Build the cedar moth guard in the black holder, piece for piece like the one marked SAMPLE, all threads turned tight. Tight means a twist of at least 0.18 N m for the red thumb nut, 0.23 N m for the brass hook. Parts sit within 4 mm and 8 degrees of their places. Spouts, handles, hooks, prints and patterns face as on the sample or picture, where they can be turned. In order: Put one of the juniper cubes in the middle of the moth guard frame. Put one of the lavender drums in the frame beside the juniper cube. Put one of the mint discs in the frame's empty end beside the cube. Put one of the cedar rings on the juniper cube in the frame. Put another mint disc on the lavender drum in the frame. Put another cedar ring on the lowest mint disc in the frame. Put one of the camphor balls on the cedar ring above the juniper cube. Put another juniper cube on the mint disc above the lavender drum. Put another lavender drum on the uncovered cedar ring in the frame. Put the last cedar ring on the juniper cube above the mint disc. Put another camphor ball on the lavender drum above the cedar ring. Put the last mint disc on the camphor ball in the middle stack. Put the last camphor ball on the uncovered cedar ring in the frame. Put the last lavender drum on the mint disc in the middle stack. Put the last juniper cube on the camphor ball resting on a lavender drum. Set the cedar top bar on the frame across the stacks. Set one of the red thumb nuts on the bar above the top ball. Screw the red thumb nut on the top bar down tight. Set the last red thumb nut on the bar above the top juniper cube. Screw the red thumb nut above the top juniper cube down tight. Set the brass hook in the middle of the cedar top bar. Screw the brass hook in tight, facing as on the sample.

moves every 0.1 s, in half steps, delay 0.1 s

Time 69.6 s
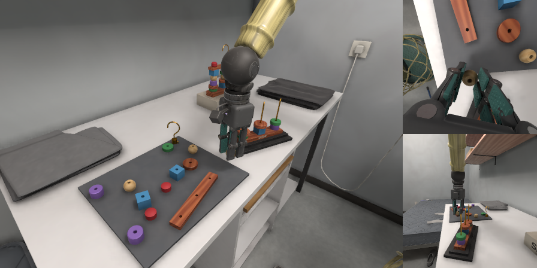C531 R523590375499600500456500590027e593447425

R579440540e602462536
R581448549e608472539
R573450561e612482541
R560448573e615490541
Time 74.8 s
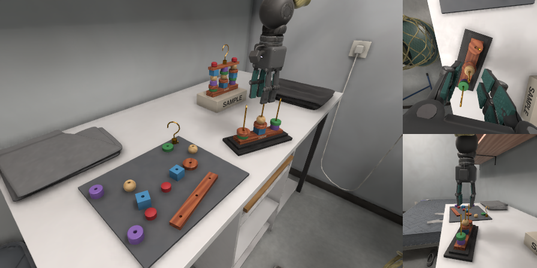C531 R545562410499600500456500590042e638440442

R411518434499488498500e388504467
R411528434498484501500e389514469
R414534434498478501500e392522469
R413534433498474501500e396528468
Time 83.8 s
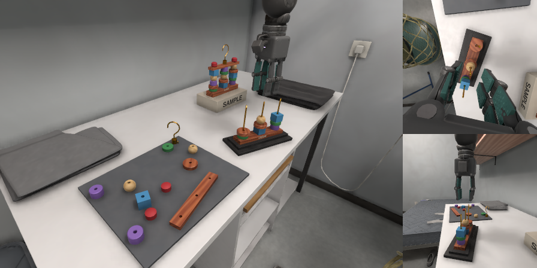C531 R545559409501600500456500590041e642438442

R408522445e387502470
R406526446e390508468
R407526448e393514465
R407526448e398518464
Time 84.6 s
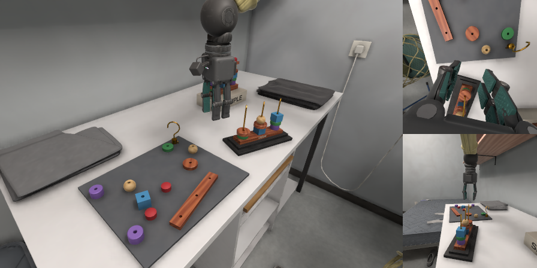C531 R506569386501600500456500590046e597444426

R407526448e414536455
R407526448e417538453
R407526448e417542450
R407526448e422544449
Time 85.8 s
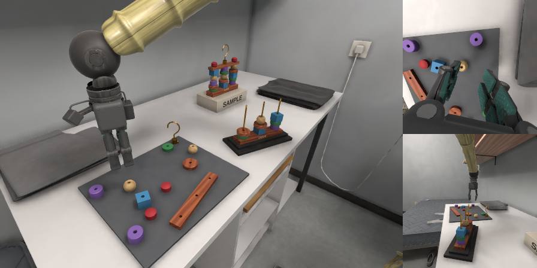C531 R447585352501600500456501590046e549477389

R428542459e452572435
R452542472e466558455
R475536487e482538476
R490522498e491522492
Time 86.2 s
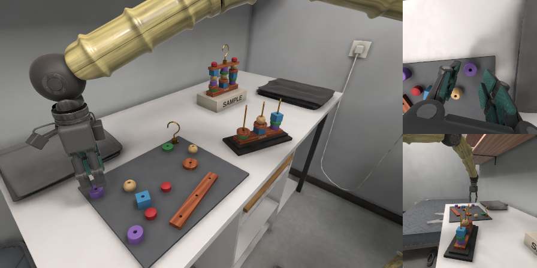C531 R436592346501600500456501590046e542488380

R498508501
hold
hold
hold
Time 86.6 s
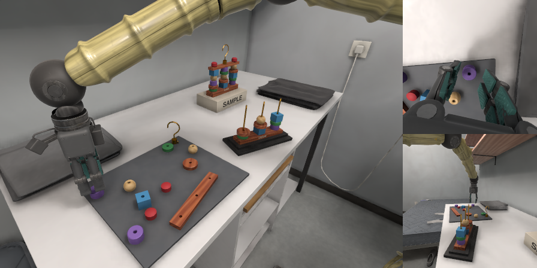C531 R435594345500600500456500590046e542490379

hold
R501500502
hold
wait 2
R502514499
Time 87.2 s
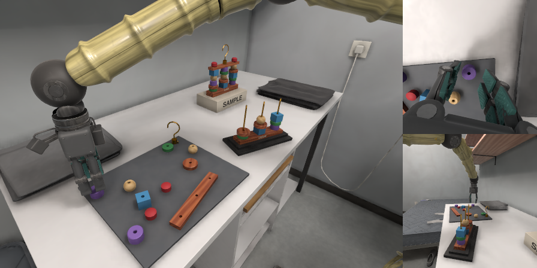C531 R436594346500600500456500590046e542490379

R503526497
R503532497
R502528499
R500518500
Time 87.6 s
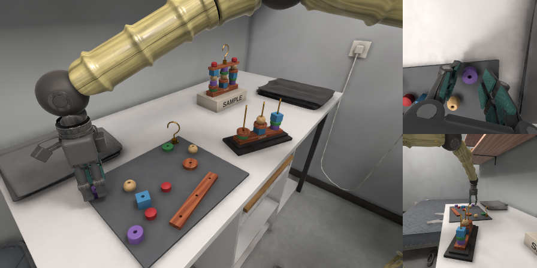C531 R436600345500600500456500590046e541493379

R500506500
hold
R502498499502500499472
hold
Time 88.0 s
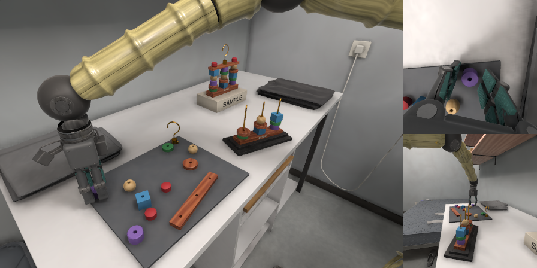C531 R436601345500600500456500590043e541494378

R500500500
hold
hold
hold
R500484500
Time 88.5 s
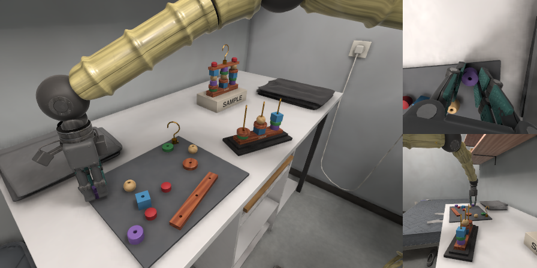C531 R436601345500600500456500590028e541494378

R504468502
R520446511
R542436524e532434546
R562440539
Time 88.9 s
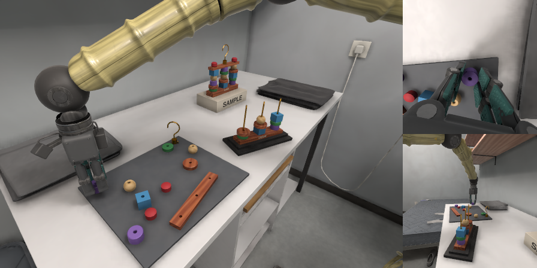C531 R438595346500600501456499590028e542488380

R579452548
R585464553
R588468553e561438571
R591470554
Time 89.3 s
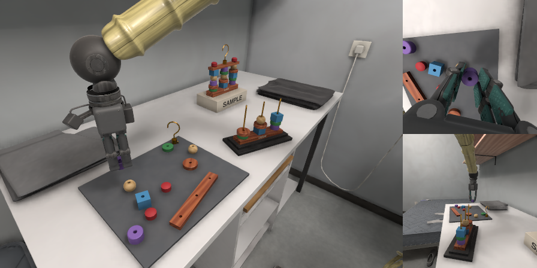C531 R455584357499600501456499590028e557468398

R590470555
R588470553499500498500
R590472552e571454561
R588472553e574458558
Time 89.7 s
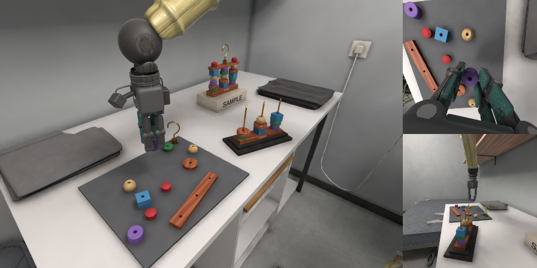C531 R474577369499600500456499590028e571456410

R588472553e575460554
R588470553e578460551
R588470553e581462549
R588472553e585466546
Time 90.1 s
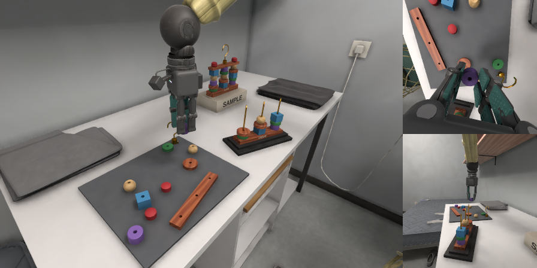C531 R491572379499600500456500590028e584449419

R590474555e586470545
R590472555e590472544
R590470555e595476542
R590470552e596480541
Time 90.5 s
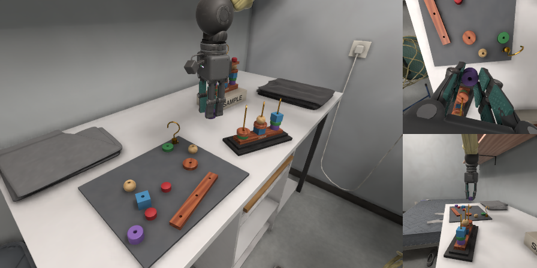C531 R510566391499600500456500590028e603442429

R587474552e596484538
R583480550e593490534
R577490547e583496529
R554504532e554502522
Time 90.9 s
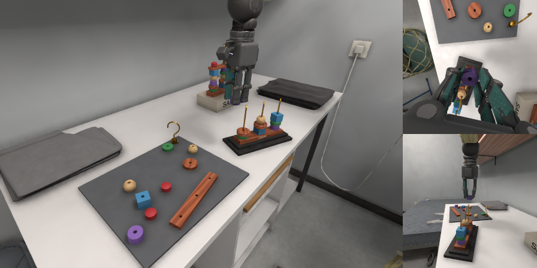C531 R531561403499600500456500590028e628439439

R530516519
R511514509
hold
R502500499
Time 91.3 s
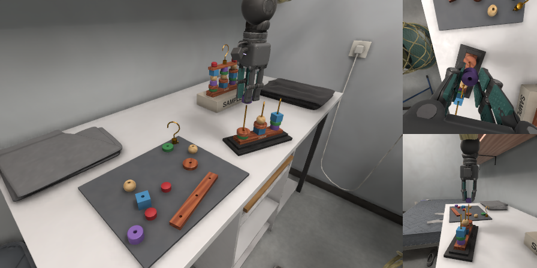C531 R536563407500600500456500590028e631440440

hold
hold
hold
R499498498
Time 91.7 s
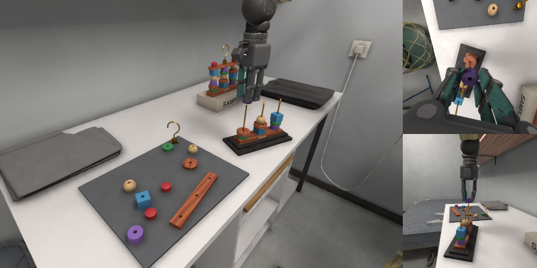C531 R537563407500600500456500590028e631440440

hold
hold
R499500498
hold
hold
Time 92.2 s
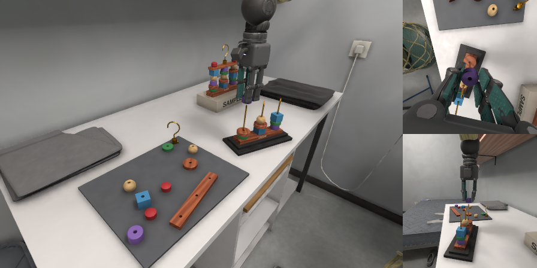C531 R536563407500600500456500590028e631440440

R502508499
R502518499
R502528499
R499532498
R500546500e478520505
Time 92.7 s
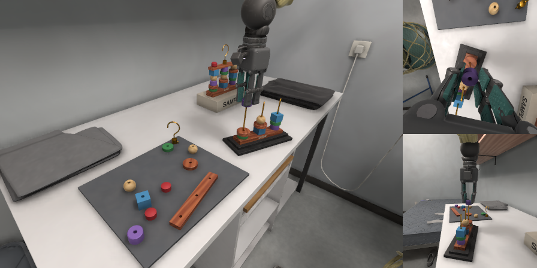C531 R536567407500600500456500590028e628441440

R500560500e471526506
R502572499e464528507
R502570499e463528506
R500556497
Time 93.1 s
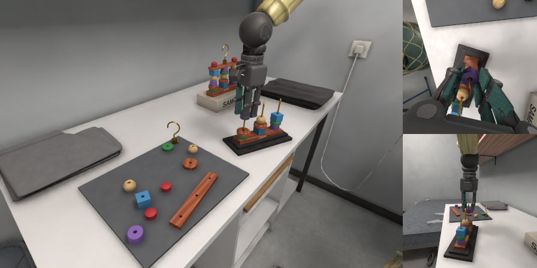C531 R537581407501600500456500590028e621447442

R500540500
R500520500
hold
hold
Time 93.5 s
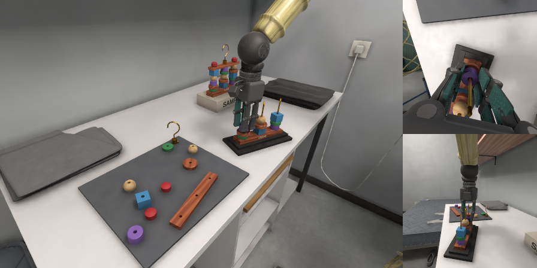C531 R536588407500600500456500590028e617449442

R500500500500500500514
hold
hold
hold
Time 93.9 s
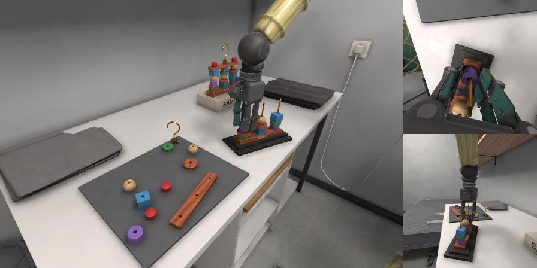C531 R537588407500600500456500590043e618449442

hold
hold
R499484498
R499464498
R497438497e533476498
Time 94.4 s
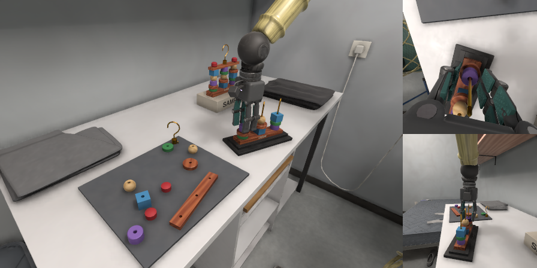C531 R536587407500600500456500590043e618449442

R489428491e530474495
R461446470500502500500e487480479
R433478450500504500517e439492466
R417508440500506500500e409504459
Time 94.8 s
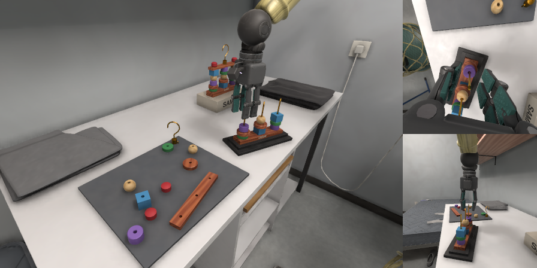C531 R531574403500600500457500590043e617443437

R415524438500510500500e401512456
R419532440500514500500e400518451
R421534442500518500500e404522450
R419538440500518500500e407526448
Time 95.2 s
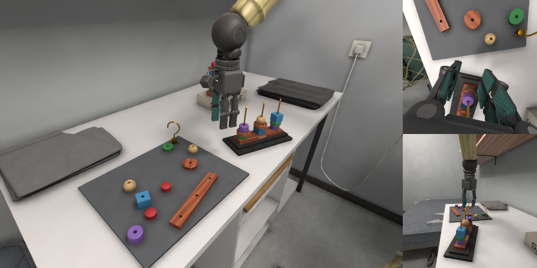C531 R513579390501600500465500594058e596447427

R419538440498516501500e412532450
R427544446500512503500e421536454
R439546457500508503500e432538461
R462544472e451534474
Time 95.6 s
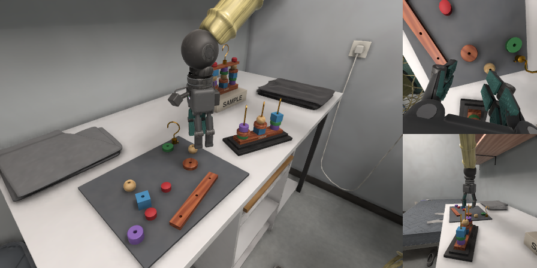C531 R497588378501600500475500597060e578454417

R481536484e470524486
R493520495e488512495
Re496504498
hold
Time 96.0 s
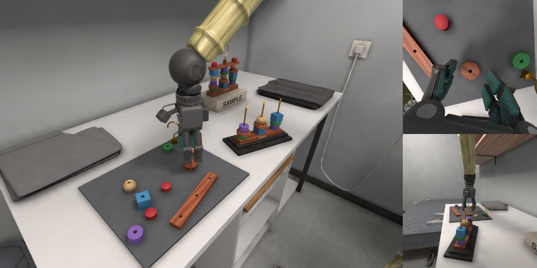C531 R493594375500600500476500597060e574458415

hold
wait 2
R503500500
hold
hold
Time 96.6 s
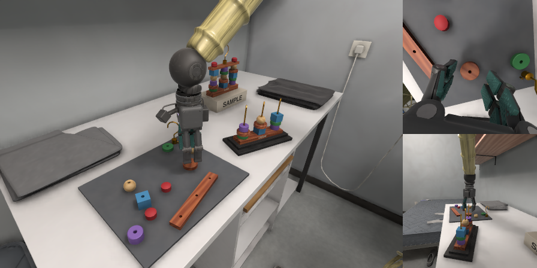C531 R493594375500600500476500597060e575457415

hold
R500516500
R500534500
R500544500502500499500e482526497
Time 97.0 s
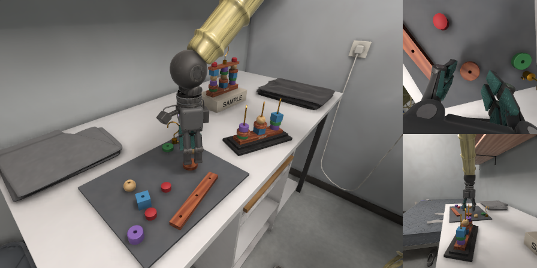C531 R493596375500600500476500597060e574458415

R498538501
R500524500
hold
hold
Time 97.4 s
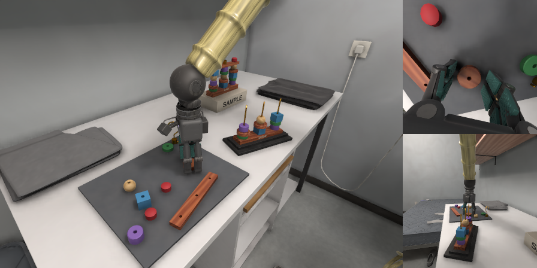C531 R493603375500600500476500597060e571463414

R502498499500500500472
hold
hold
hold
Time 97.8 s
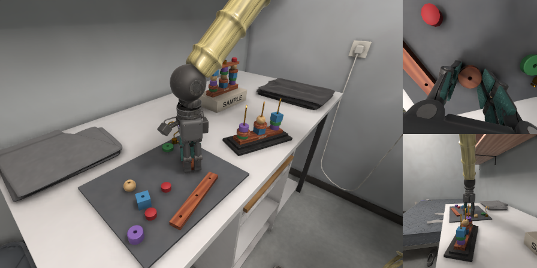C531 R493603375500600500476500597042e571462414

hold
hold
R500482500
R503462500
R515436503
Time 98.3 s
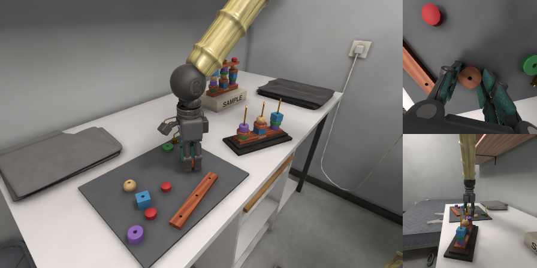C531 R493602375500600500476500597042e571462414

R532422507e551450519
R556420513
R578432520
R592446524499498498500
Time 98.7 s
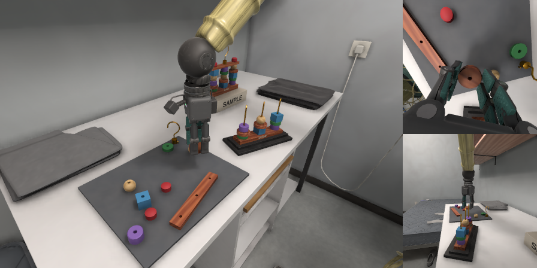C531 R500586377500600501476499597042e582451418

R599456526499496498500e588456538
R600462530500492500500e592462539
R598462537500490497500e596468538
R595460542500490497500e602474542
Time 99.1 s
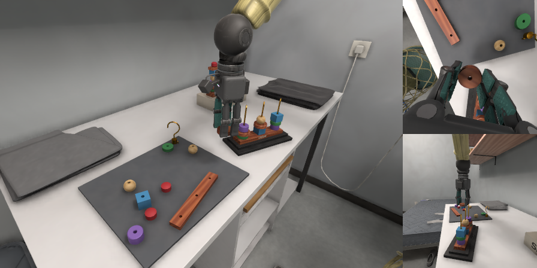C531 R520576383499600500473500596042e601439425

R591462548500490497500e609482544
R587462555500490497500e613488542
R585462562502488499500e619496543
R579462567500488500500
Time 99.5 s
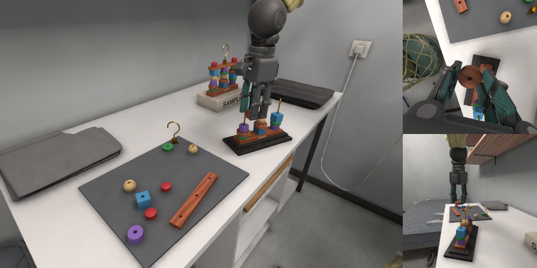C531 R542566395500600500465500593042e632435436

R575464572500490497500
R572466578500492497500e621516533
R568470582502494499500e621526533
R564492577502496499500e601532529
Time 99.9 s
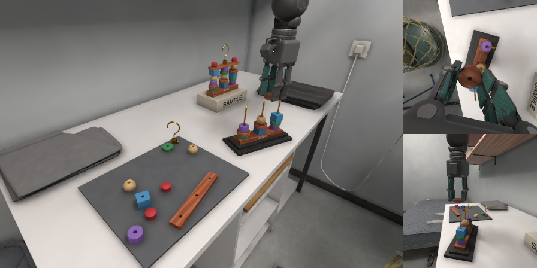C531 R558559410499600499458500591042e659439444

R555516566502496499500e575534523
R534532542e537526516
R514534519e503516510
R502522506
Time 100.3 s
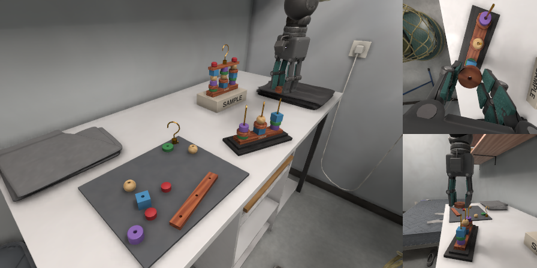C531 R568562422500600500456500590042e669445448

hold
hold
hold
R500510500
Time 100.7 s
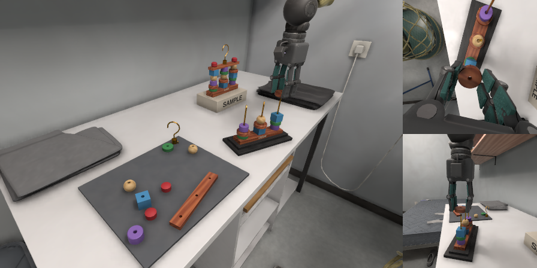C531 R569564422500600500456500590042e668445449

R500520500
R500526500
R500530500
R500544500e477516510
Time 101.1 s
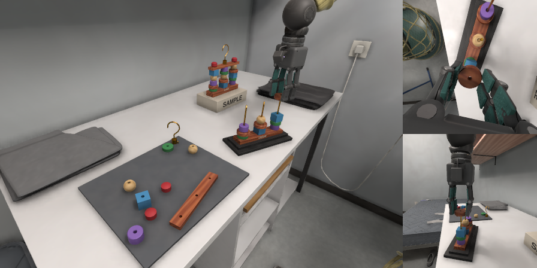C531 R568568423500600500456500590042e665446449

R500556500e471520512
R499554498e472518511
R502540499
R502520499
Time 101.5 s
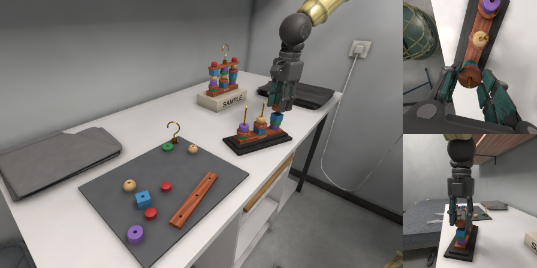C531 R568580423500600500456500590042e659450451

hold
hold
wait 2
R497500497
hold
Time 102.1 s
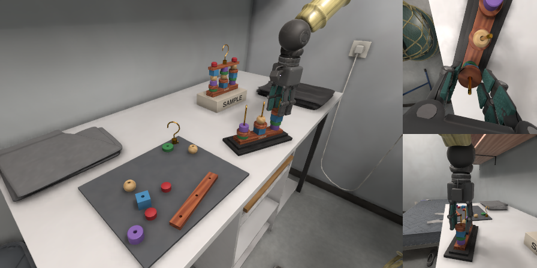C531 R569581423500600500456500590042e659450452

hold
hold
R500500500500502500514
hold
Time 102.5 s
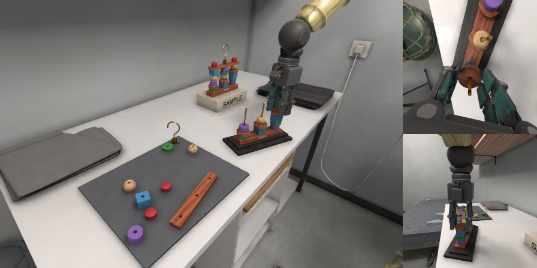C531 R568581423500600500456500590042e658449451

R499498498500500500500
R500498497
hold
R500500500
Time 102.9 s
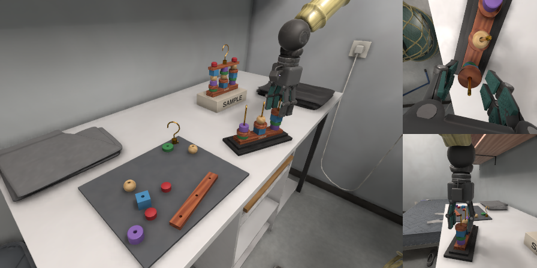C531 R568581422500600500456500590056e658449451

hold
hold
hold
R500484497
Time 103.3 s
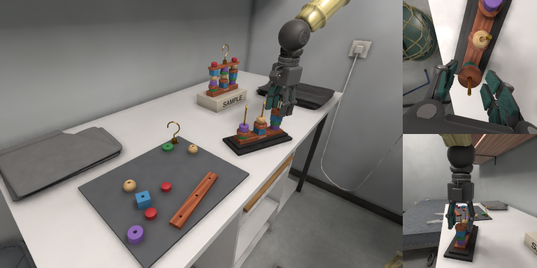C531 R568581423500600500456500590056e658449451

R497466497
R483446493e513482491
R467434486e498478486
R441442477e462472480
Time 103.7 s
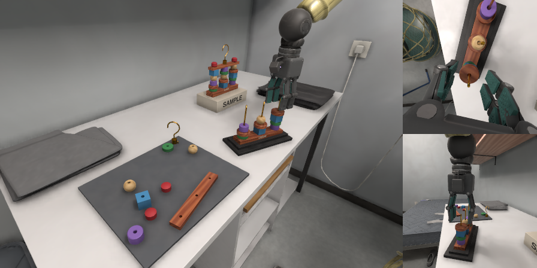C531 R565571421500600500457500590056e660446449

R419458467e428472478
R406476462e405480476
R404490462500498500489e400488476
R404496462500496500500e398496474
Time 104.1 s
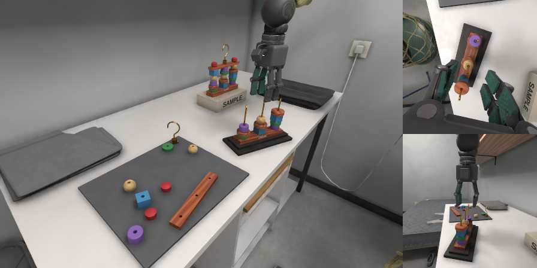C531 R549565415500600500456500590056e647441445

R404500462498494501500e403502476
R402504460498494501500e404508474
R404510462498494501500e406512473
R405516463501494502500e406520473
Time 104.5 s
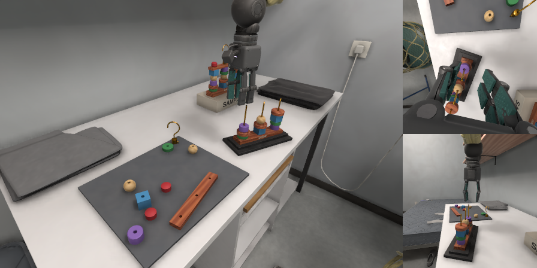C531 R525565405501600500452501588045e620442438

R405522463501494502500
R408534463498494501500
R413546464498494501500
R424560470
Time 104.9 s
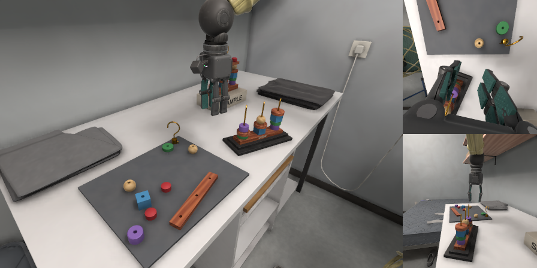C531 R508570398501600500449501586045e605446433

R435574474501498502500e422552477
R453582482
R471582491
R487566498500500503500
